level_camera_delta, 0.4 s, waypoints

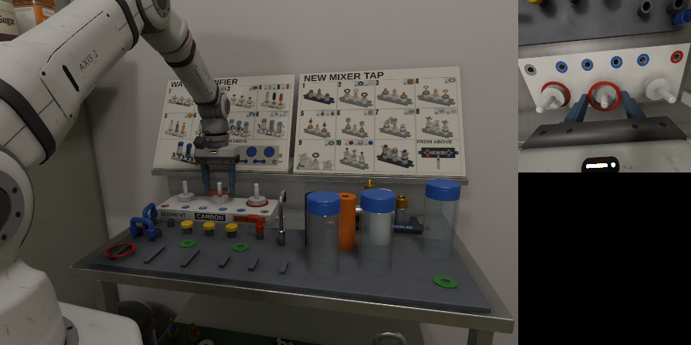R -120 276 899, 0 100 0, -97 0 25, 61. Camera 343, -1 25 97, 100 4 0

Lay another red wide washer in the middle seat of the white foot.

R500508500500500500494
